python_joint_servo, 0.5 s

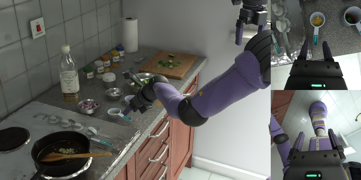R joints 122 17 -92 106 118 -89 88, 277 16 338, 0 0 -100, 0 -100 0, 68. L joints 30 29 -19 69 5 -59 35, 473 329 55, 54 36 -76, 40 -90 -14, 39. Torso joints 417. Camera -453 674 659, 82 -32 -47, -38 -93 -2
right.servo_j([2.131, 0.289, -1.606, 1.847, 2.060, -1.548, 1.544])
right.gripper.move(0.068)
left.servo_j([0.521, 0.507, -0.334, 1.209, 0.091, -1.023, 0.612])
left.gripper.move(0.039)
torso.move(0.417)

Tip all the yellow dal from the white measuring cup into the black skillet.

right.servo_j([2.131, 0.289, -1.606, 1.848, 2.061, -1.548, 1.545])
left.servo_j([0.654, 0.421, -0.365, 0.812, 0.060, -0.769, 0.585])
